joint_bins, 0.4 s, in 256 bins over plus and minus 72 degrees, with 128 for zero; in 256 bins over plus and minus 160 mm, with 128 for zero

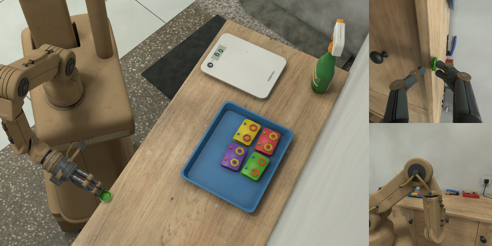R joints 33 43 134 -55 -84 28, 397 34 6, 67 67 -31, 22 22 95, 17, tips 0 -16 122, 10 15 123, -10 15 123. Torso joints 297. Camera 938 96 1239, -48 15 -87, 27 96 2

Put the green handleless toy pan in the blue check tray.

126 128 128 130 128 128 41 128 128 128 128 128 128 128 128 128 128
